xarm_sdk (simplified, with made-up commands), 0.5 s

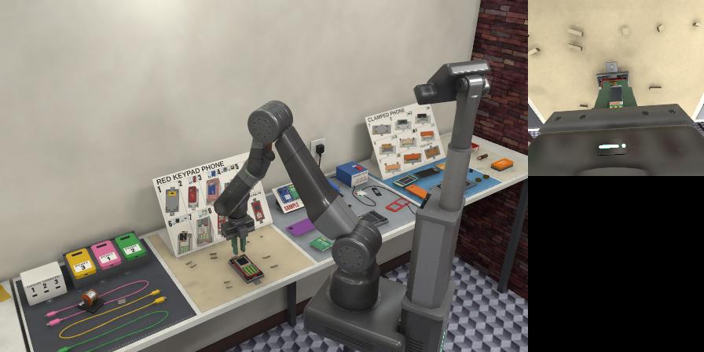R 513 -49 874, 1 0 -100, -46 -89 0, 19. Base. Camera -327 1117 1931, 47 -75 -47, -86 -51 -3
arm.set_servo_cartesian([513.2, -49.4, 873.8, 180.0, -0.4, -27.1])
arm.set_gripper_position(148)
base.move(0.0, 0.0, 0.0)

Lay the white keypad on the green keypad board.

arm.set_servo_cartesian([462.3, -152.6, 888.6, 180.0, -0.3, -27.2])
base.move(0.0, 0.2, 0.0)
